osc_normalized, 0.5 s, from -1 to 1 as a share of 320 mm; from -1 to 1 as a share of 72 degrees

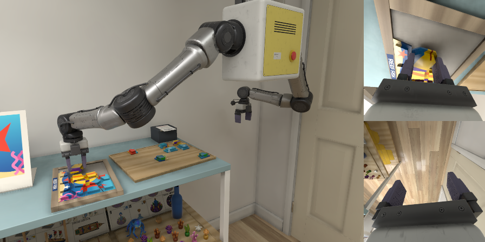R 338 -356 940, 0 0 -100, 0 -100 0, 94. L 387 650 910, 0 0 -100, -18 -98 0, 43. Base. Camera -565 893 1287, 75 -62 -23, -64 -77 -2

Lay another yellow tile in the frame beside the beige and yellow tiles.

[0.000, 0.000, 0.000, 0.000, 0.000, 0.000, -1.00, 0.001, 0.000, -0.035, 0.000, 0.000, 0.000, 0.18, 0.000, 0.000, 0.000]
